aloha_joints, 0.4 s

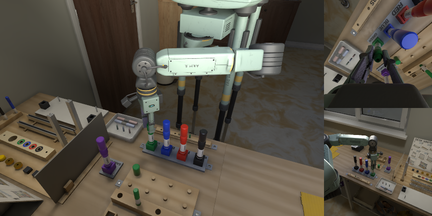R joints -66 109 79 119 68 90 -19, 629 23 871, 0 0 -100, 58 81 0, 23. Torso joints 562. Base. Camera 1020 357 1355, -64 -46 -62, -57 82 -2
[-1.159, 1.900, 1.379, 2.078, 1.192, 1.574, -0.329, 0.19, 0.562, 0.000, 0.000, 0.000]

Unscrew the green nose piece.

[-1.163, 1.899, 1.379, 2.080, 1.193, 1.564, -1.260, 0.00, 0.563, 0.000, 0.000, 0.000]
